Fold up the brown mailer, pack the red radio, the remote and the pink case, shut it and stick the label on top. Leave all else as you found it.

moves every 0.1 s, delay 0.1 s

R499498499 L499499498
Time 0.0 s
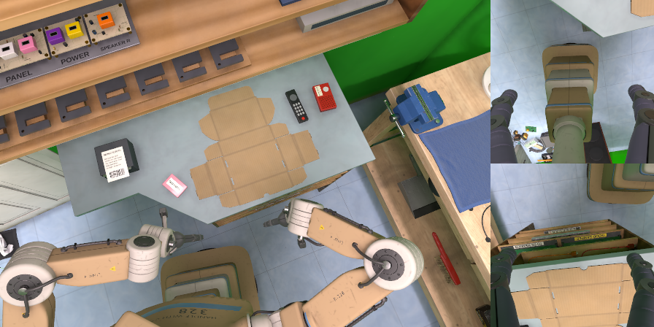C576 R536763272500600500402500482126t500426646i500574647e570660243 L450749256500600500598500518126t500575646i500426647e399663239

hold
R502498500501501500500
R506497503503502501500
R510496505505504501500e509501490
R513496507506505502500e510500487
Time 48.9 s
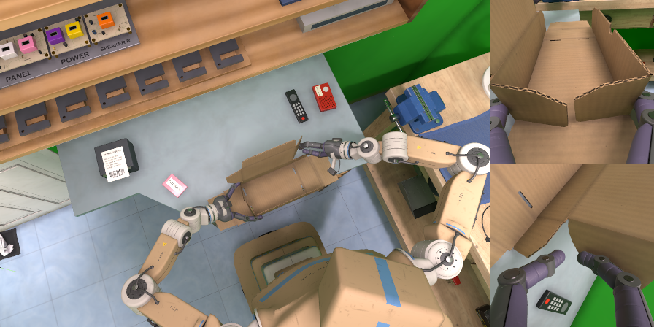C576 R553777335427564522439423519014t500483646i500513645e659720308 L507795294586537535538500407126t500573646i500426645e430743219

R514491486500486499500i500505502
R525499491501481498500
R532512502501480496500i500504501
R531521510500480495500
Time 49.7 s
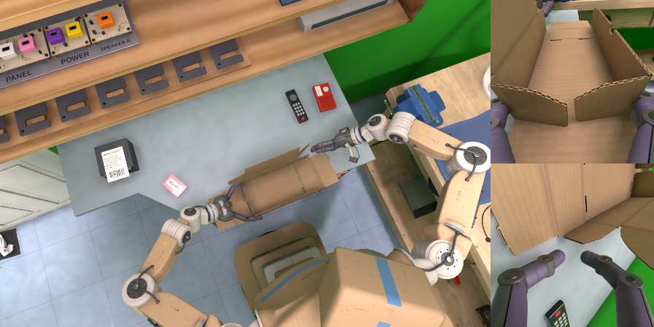C576 R567789338429569486432428485017t500483646i500517647e658720308 L508795294586537534537500407126t500573645i500426645e430742220

R477508493500487499500e464502511
R491501480501493499500
R506500470 L500502497
R508499471500500500500
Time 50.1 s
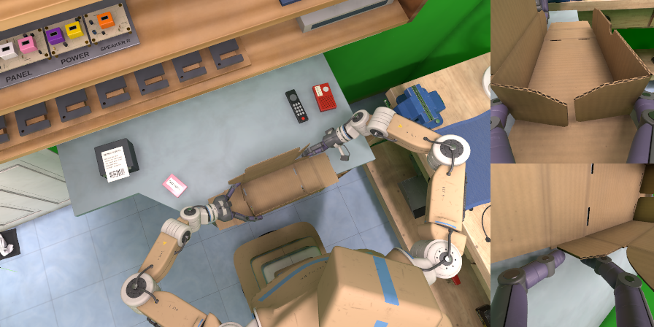C576 R561793333434571475434429474017t500483646i500517647e645721313 L508795294587537534536500407126t500573645i500426645e430743220

R503498475i500499499
R497498478
R494499479500501500500 L499503499
R490499481500503500500
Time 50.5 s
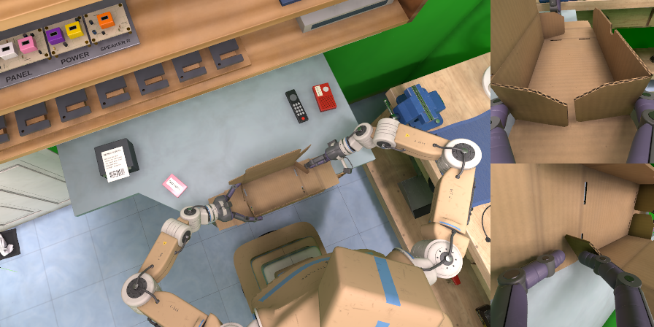C576 R561793323434571475434429474015t500483646i500515646e652722311 L508795293587537533535500406126t500573645i500427645e430743220

R487499482500505500500
R484499485500506500500i500502501
R482499487499505500500i500505502
R487500491500503500500i500508503
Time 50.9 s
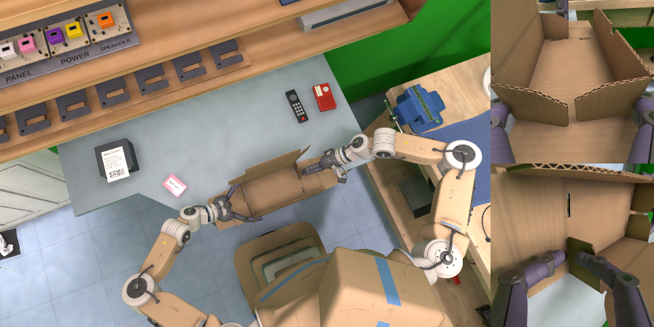C576 R556792317432571481432429480008t500483646i500508644e653724310 L507795293587537533535500407126t500574645i500427645e430742220

Ri500513505
Ri500517506 Lt500469507i500548506
R494502495i500519507 L504502500
Ri500521507
Ri500523507
R495502495i500525507
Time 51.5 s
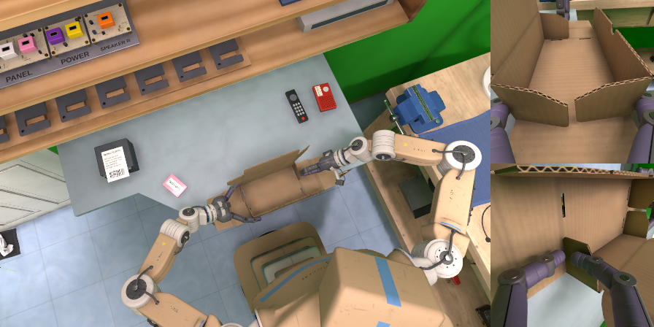C576 R555792316431570482432429482006t500483646i500506643e653724310 L507795293587537533536500407126t500574645i500427645e430742219

R502502499500497499500i500527507
R511501501500494499500i500528507
R527499497501495499500i500524505e514493495
R542498492501497499500e530492484
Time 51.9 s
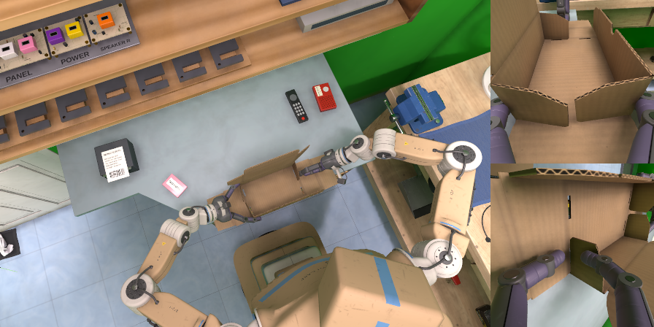C576 R558793317432570479433429480021t500483646i500521648e654724310 L507795293587537533536500407126t500574645i500427645e430742220

R548498484500497500500i500495499e535494480
R544498478i500484497 L502502499
R532499468500498499500i500483496
R517499461500497499500i500489497
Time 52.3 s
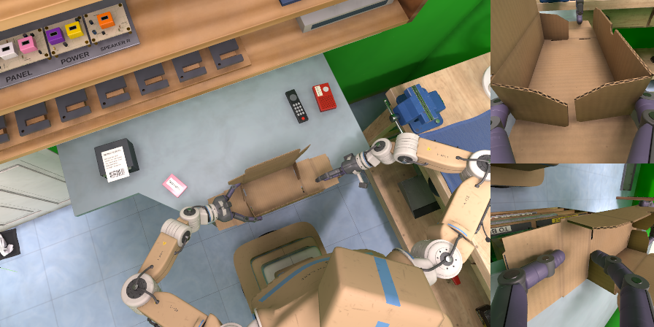C576 R576792311433570477434429477028t500483646i500527650e670721301 L507795294587537533536500407126t500574645i500427645e430743220

R496500466
R481501480499498500500 L501503499
R478500503
R484499523i500499500
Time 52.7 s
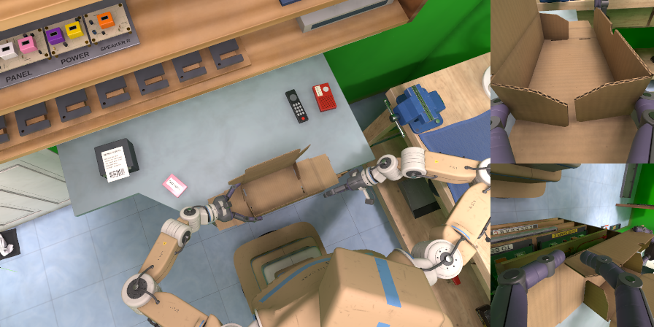C576 R577793297434571475434429475017t500483646i500517647e672723298 L507795294587537533536500407126t500574645i500427645e430743220

R487499525
R486499519
R484499513
R482498509501500500500
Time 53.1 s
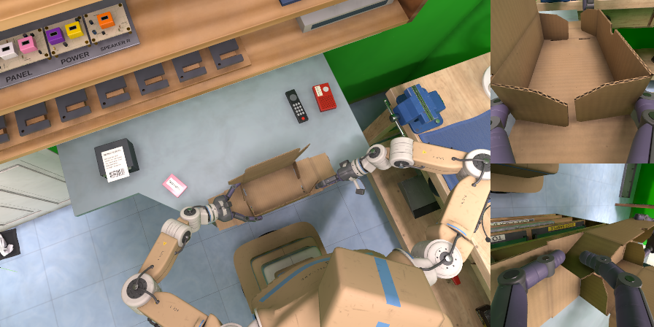C576 R570793306434571474434429475016t500483646i500516647e665723304 L508795294587537534536500407126t500573645i500427645e430743220

R481498505501499500500e480497512
R479499502500498500500
R480499498500497500500
R480499495i500503501
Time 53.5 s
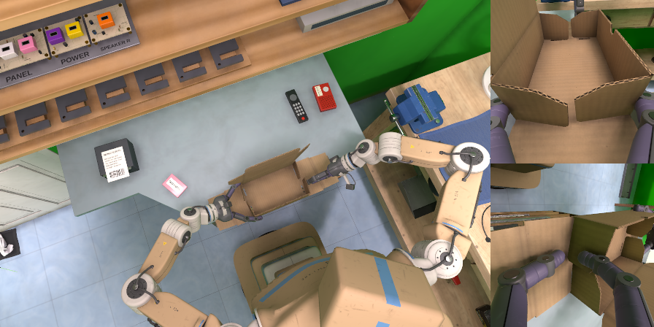C576 R562793309435571473435429473013t500483646i500513646e656722309 L508795294587537534537500407126t500573645i500427645e430743220

R485500495501499500500i500507502
R492502496i500512504
R502503498i500516506
R513501502500502499500t500495500i500519504
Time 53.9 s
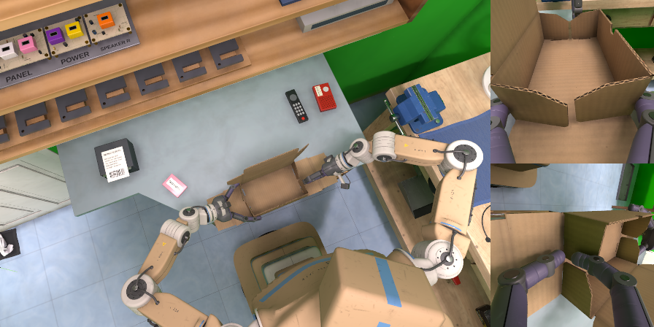C576 R557792309434570471436428472009t500483646i500509644e653723310 L507795294586537534537500407126t500573645i500427645e430742219

R517498502500503499500t500486500i500527501
R516496500499504499500i500515499 L503502498
R516494499493514500500i500505499
R517493499486524500500i500497499
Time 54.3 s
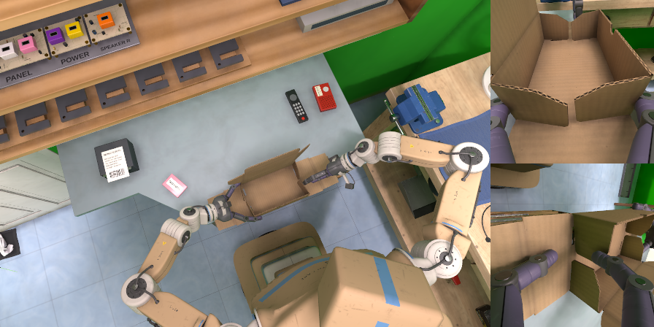C576 R563792310434570473434429475045t500472646i500533647e658722308 L507795294587537534536500407126t500573645i500427645e430742220

R519492499483528501500
R519492499482529503500
R519493497481529504500
R519495496481527505500i500499500
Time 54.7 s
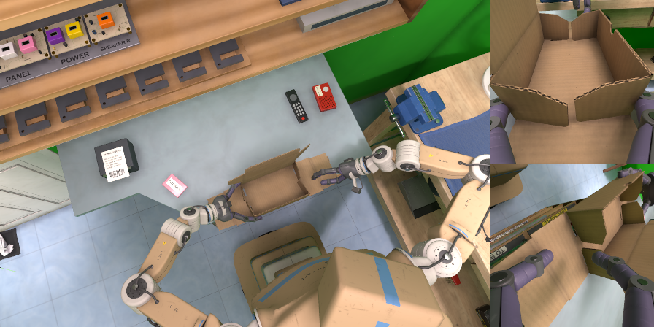C576 R570789310425564486434427520045t500470646i500531647e672725298 L507795294587537534536500407126t500573645i500427645e430743220

R519498493480527506500 L501503498
R517500490479526507500
R514504487479525508500
R511507485479524510500
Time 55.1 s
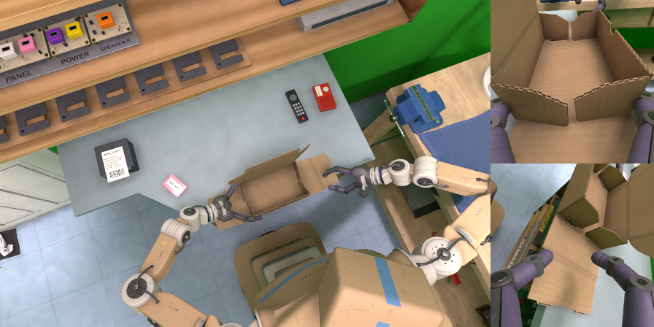C576 R578788308417556501458436565044t500470646i500530647e684726285 L507795294587537534536500407126t500573645i500427645e430743220

R509508484479523511500
R508510484478522512500
R507510484478521513500
R507510484478521514500
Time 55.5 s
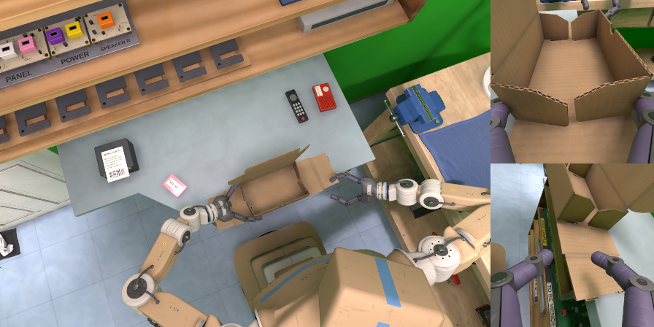C576 R582792302412545515495460591044t500470646i500530647e688727278 L507795294587537534536500407126t500573645i500427645e430743220

R507511484477520515500
R506512485479518515500
R505513488487511510500
R504515491496505504500
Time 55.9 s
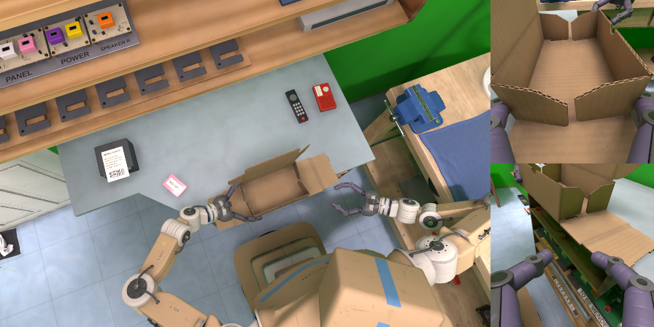C576 R585797295410533528528495596044t500469646i500530647e687733277 L507795294587537534536500407126t500573645i500427645e430743220

R502514495500501501500
R500512497
R500510500
R499508500
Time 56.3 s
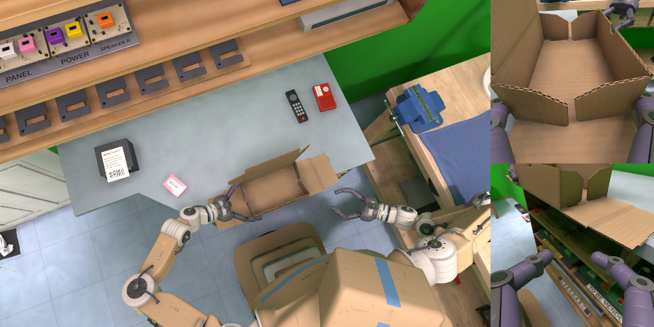C576 R587803293410531530532500595044t500469646i500530647e685739279 L507795294587537534536500407126t500573645i500427645e430743220

R499504500
hold
hold
hold
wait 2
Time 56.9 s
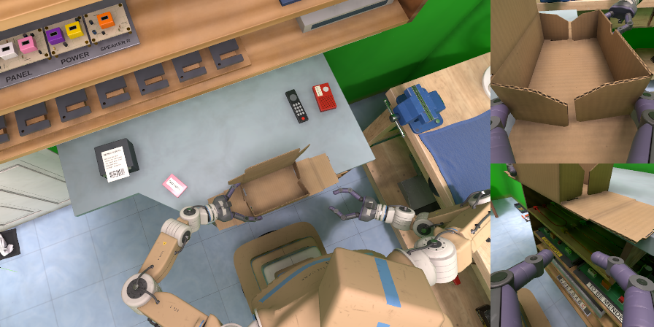C576 R586806293410531530532500595044t500469646i500530647e684741279 L507795294587537534536500407126t500573645i500427645e430743220

R499499499
hold
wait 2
R499497510
R497496520
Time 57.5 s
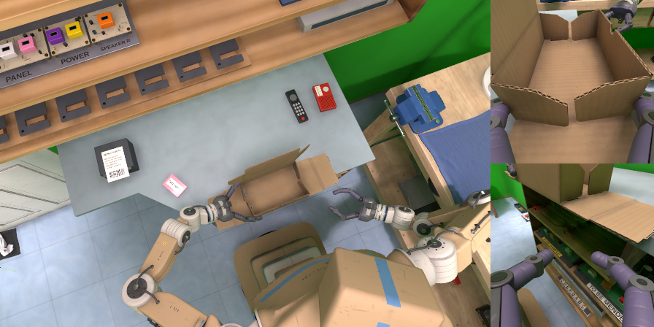C576 R586806293410531530532500595044t500469646i500530647e684741279 L507795294587537534536500407126t500573645i500427645e430743220

R494497523
R494497521
R496495512
R499492503500499500500
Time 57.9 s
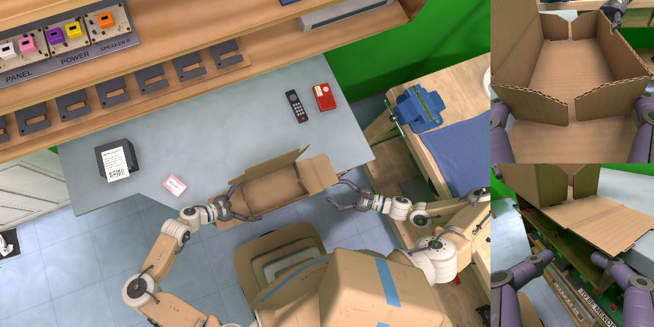C576 R584805303410531530532500595044t500469646i500530647e683740282 L507795294587537534536500407126t500573645i500427645e430743220

R501487499500497499500
R502483500500494497500
R502479501503489493500
R501475501508482490500
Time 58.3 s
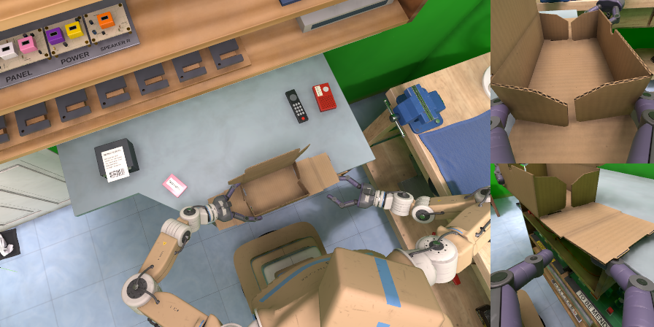C576 R584800304409533526527500596044t500469646i500530647e685735281 L507795294587537534536500407126t500573645i500427645e430743220

R499473501515475488500
R497473503520469487500
R494474505526463487500
R491477507529462489500e483492529
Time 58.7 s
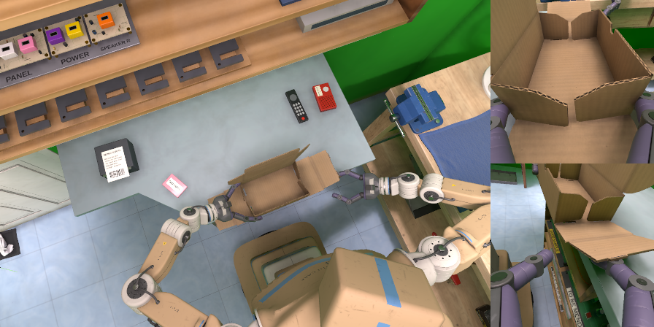C576 R584790304411546503491477597044t500469646i500529646e688726279 L507795294587537534536500407126t500573645i500427645e430743220

R489482508526467493500
R489487507521474496500
R489489505519478498500i500502500
R487489505520477498500
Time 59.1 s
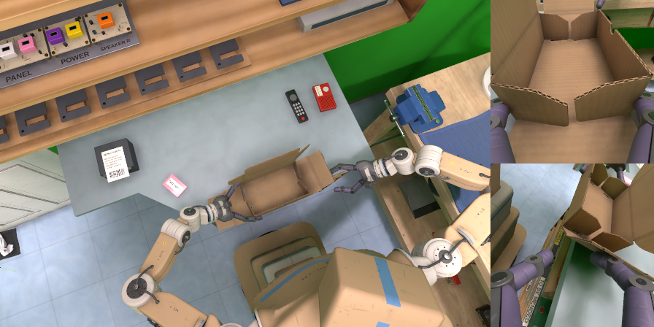C576 R580783307421559482446449567043t500469646i500529646e681723290 L507795294587537534536500407126t500573645i500427645e430743220

R480488507526471499500
R473487509531465501500
R468488508534464501500
R466490506532468501500i500502501e457480526
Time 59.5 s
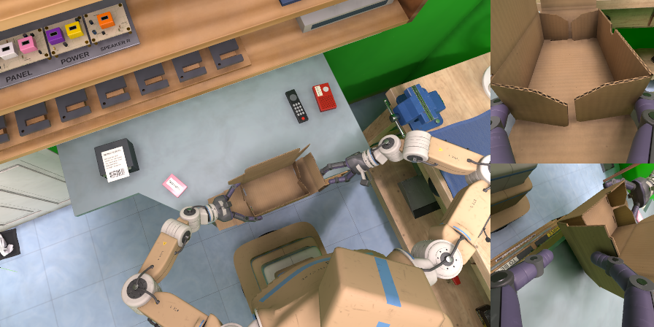C576 R572779310431568474428432515044t500469646i500529646e669720301 L507795294587537534536500407126t500573645i500427645e430743220

R471493502521482496500
R475496498510494491500
R477500496506499487500
R476505496506500484500
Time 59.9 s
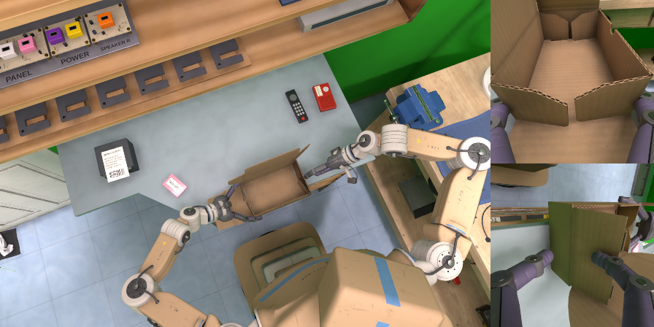C576 R559776312443579477426439471044t500469646i500529647e652712311 L507795294587537534536500407126t500573645i500427645e430742220

R477512495507501482500i500504501
R480518496508501481500i500505501
R488522497506501486500i500506501
R496524498503501493500t500501500i500501501
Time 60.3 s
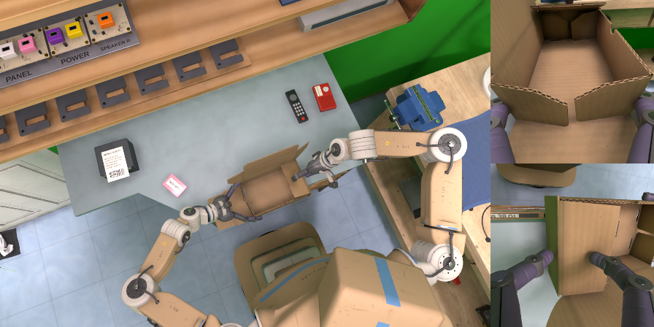C576 R550781311466593486414463465042t500469646i500528646e628705315 L507795294587537534536500407126t500573645i500427645e430743220

R502523499501501496500t500507499i500490499
R503519499501501496500t500509498i500485497
R504515499502501496500t500506499i500490498 L501502498
R503512499502501496500
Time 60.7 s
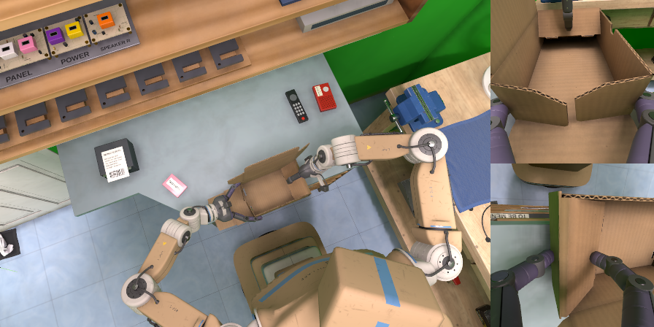C576 R550790311474596490411472464038t500472646i500526646e620708315 L507795294587537534536500407126t500573645i500426645e430743220

R503508499501500496500i500497500
R503506499501500496500t500506499i500494500
R504504499501501496500t500507499i500492499
R505502500501501497500t500507498i500490498 L501503498
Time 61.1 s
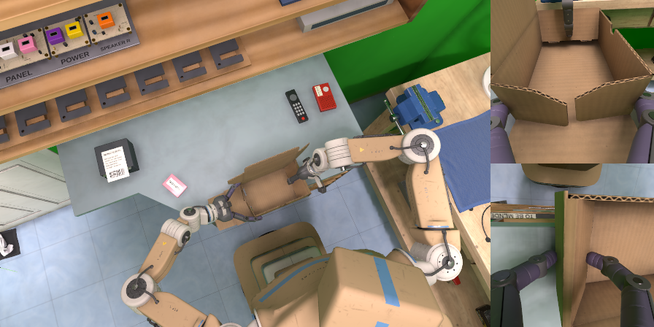C576 R550793311479598492410478463031t500475645i500523645e616708315 L507795294587537534536500407126t500573645i500426645e430743220

R504501500500501498500t500507498i500489497
R504500499500501498500t500508498i500488497
R505499500t500508498i500488496
R505498500t500508498i500487496
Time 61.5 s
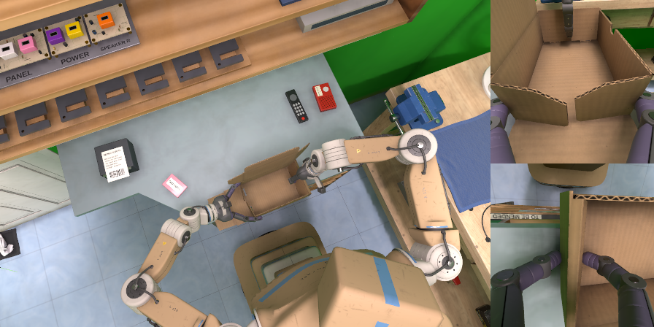C576 R552794312483598494408482464020t500481644i500517645e614708315 L507795294587537534536500407126t500574645i500426645e430743220

R504497500500500500500t500508498i500486496
R503497500t500508498i500485495
Rt500509498i500486495
Rt500510497i500487495
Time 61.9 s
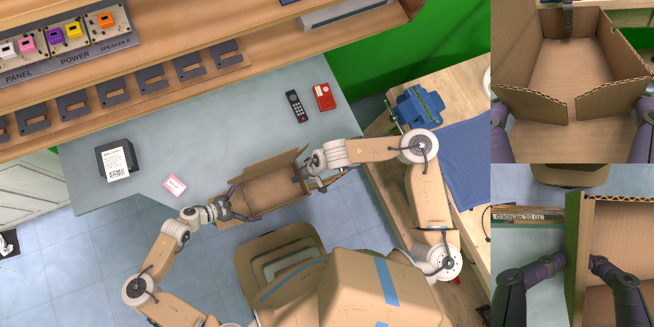C576 R553793312484599494408483464006t500487643i500510644e615707315 L507795294587537533536500407126t500574645i500426645e430742220

Rt500511496i500485493
Rt500512495i500483492
Rt500513495i500481491
Rt500514494i500480490
Rt500515493i500479489 Lt500477506i500537507
Rt500516493i500477488 Lt500493502i500512504
Rt500515494i500478489 Lt500501500i500499500
Rt500513494i500481490 Lt500503500i500497501
Rt500512495i500482491 Lt500504499i500496500
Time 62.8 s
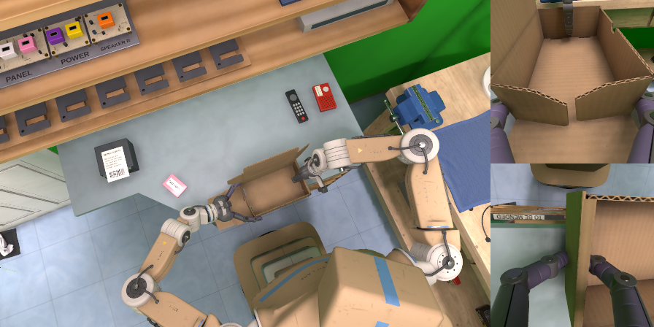C576 R553793312484599494408483464004t500489644i500509645e615707315 L507795294587537534536500407126t500575644i500424644e430743220

Rt500511495i500483492 Lt500509495i500493496
Ri500484493 Lt500509494
Ri500485493 Lt500505497
Rt500510496 Lt500499500i500500499
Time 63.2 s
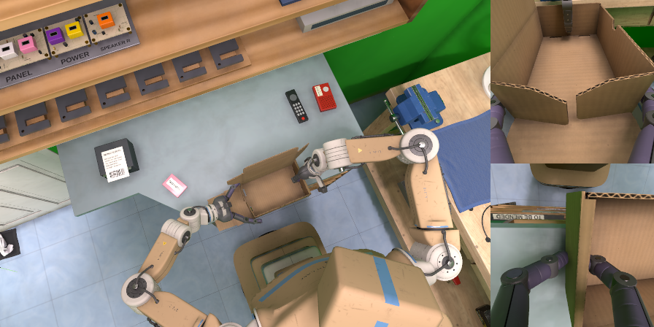C576 R553793312484598494408483464004t500489644i500509645e615707315 L507796293587537534536500407126t500584640i500417641e430743220

Ri500485493 Lt500497502i500501501
L500498499
L493495496i500501501
R502500499t500509496i500486493 L485492492t500495504i500507504
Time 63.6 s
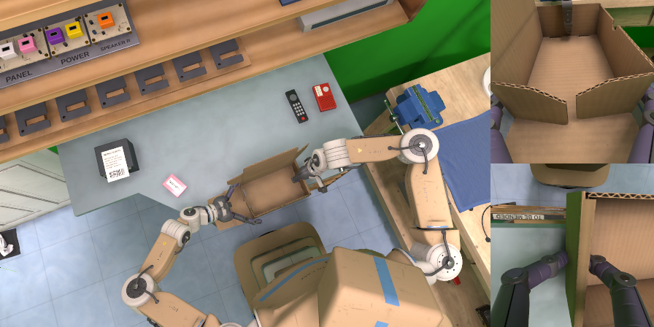C576 R553793312484598494408483464004t500489645i500509645e615707315 L507796293587537534536500407126t500584641i500416641e430743220

R501501499 L485491489500500501500t500488505i500514505
R501501499 L488491487t500488505i500513505
L492489480499500502500t500490502i500510503
L497486475499500502500i500514501
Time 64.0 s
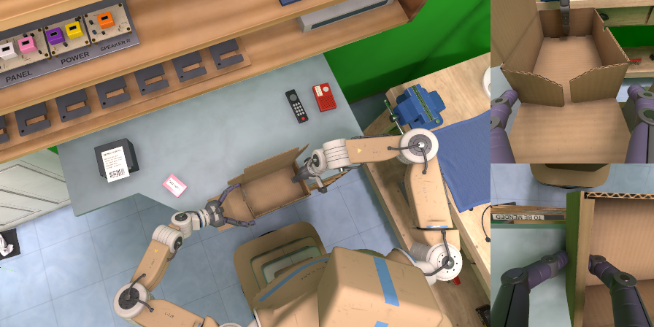C576 R553794312484598494408483464004t500489645i500509645e615708315 L500792288586538534536500407126t500572646i500428646e427739214

L505483476499500502500i500513500
L512481480499500503500t500495500i500511500
L517477487t500490500i500511500
L520475494499501502500t500490500i500512500
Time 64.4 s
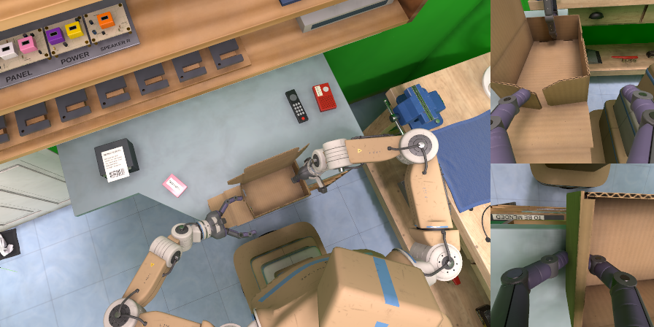C576 R553794312484598494408483464004t500489645i500509645e615708315 L503785279584542534537501407107t500566646i500443647e424735205

L522476502499501503500t500491500i500512500e501490515
Re498497499 L524479508499500503500t500493500i500505500
L526485511499500502500t500493500i500505500
L527490514499500502500t500492500
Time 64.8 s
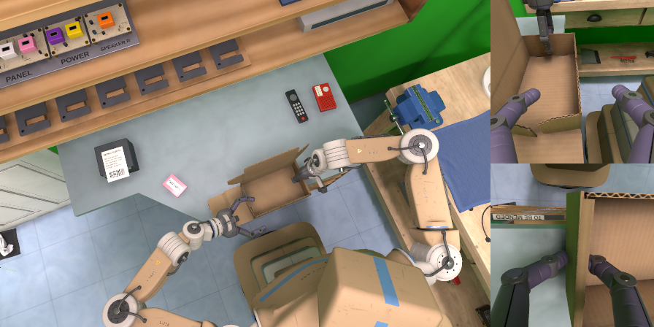C576 R553794312484599494408483464004t500489645i500509645e615707315 L512776280582546533537501407084t500554646i500454647e424731209

L528494516499500502500t500491500
L527497517499500503500t500501500i500504500
L527497517t500497500i500511499
L527497516499499502500i500499500
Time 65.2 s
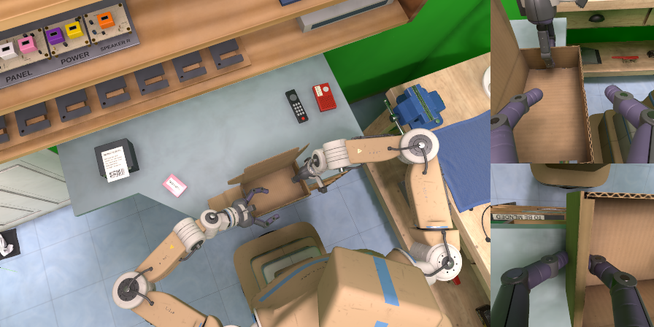C576 R553794312484598494408483464004t500489645i500509645e615707315 L524774288581549532536500407074t500548646i500458647e429731223

L527497516499499503500t500496500i500497500e519496531
L527498516500500503500t500497500e520494530
L527499517500500503500
L526501518499499503500
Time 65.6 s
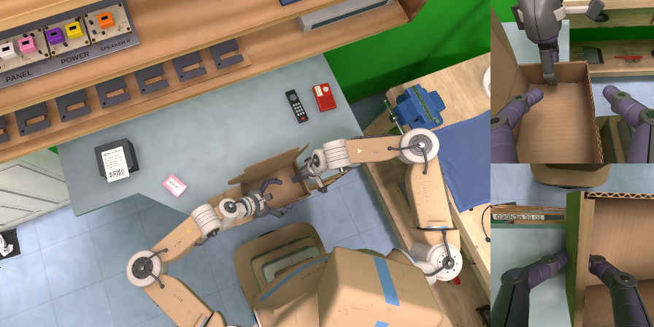C576 R553794312484598494408483464004t500489644i500509645e615707315 L536774296579553531536500407070t500544646i500458647e437730236

L525503518
L523504518500500502500
L519505517500500503500
L516506515
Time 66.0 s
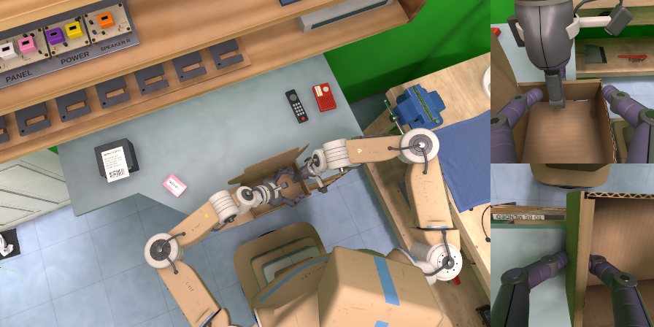C576 R553794312484598494408483464004t500489645i500509645e615707315 L546776304577556530536500407070t500543646i500457647e447731248

L513505512499499501500
L510503508
L505500504500500501500
L501499500
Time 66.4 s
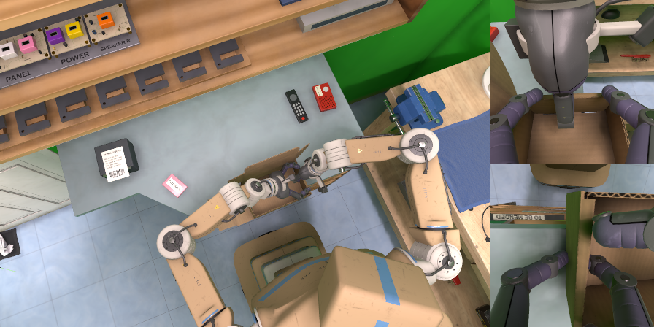C576 R553794312484598494408483464004t500489645i500509645e615707315 L551779310576558530537500407070t500543646i500457647e455731253

hold
hold
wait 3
L499499498
hold
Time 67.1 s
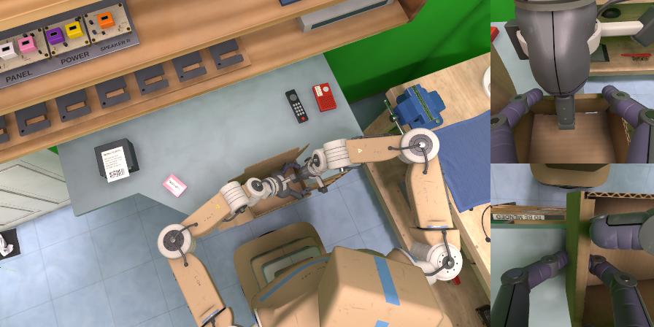C576 R553794312484598494408483464004t500489645i500509645e615707315 L551779310576558530537500407070t500543646i500457647e455731253

hold
hold
L500503500
L500507500
L500508500501500499500
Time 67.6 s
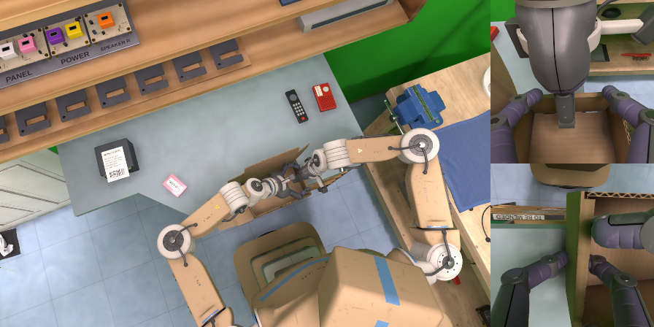C576 R553794312484598494408483464004t500489645i500509645e615707315 L551779310576558530537500407070t500543646i500457647e455731253

L500507499
L498509498e501502500
L498511498
L498513498
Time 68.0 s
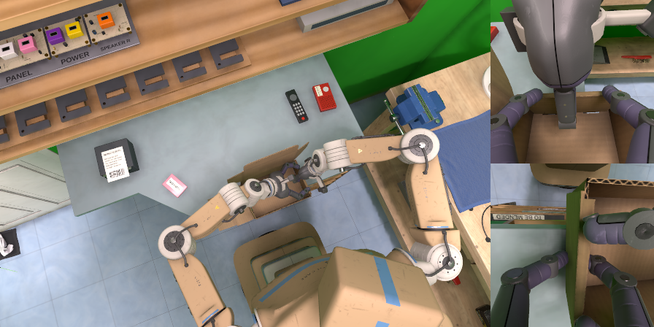C576 R553794312484598494408483464004t500489645i500509645e615706315 L551781310577556531537500407070t500543646i500457646e455733253

L497515497
hold
hold
L497516497
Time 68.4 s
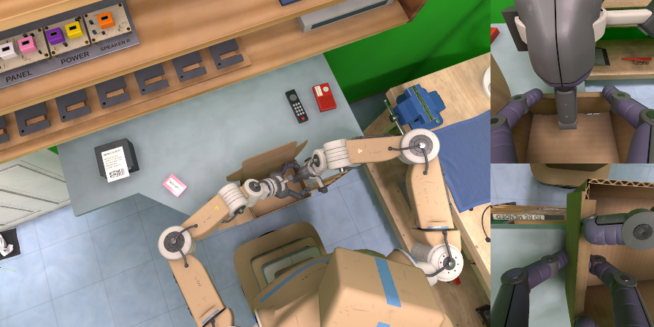C576 R553794312484598494408483464004t500489645i500509645e615707315 L551781310578554531537500407070t500544646i500457646e455734252

Rt500506497i500489495 L497517497i500499501
Rt500504498i500492496 L497518497
Rt500503499i500494498 Lt500499500
Rt500503499i500495498
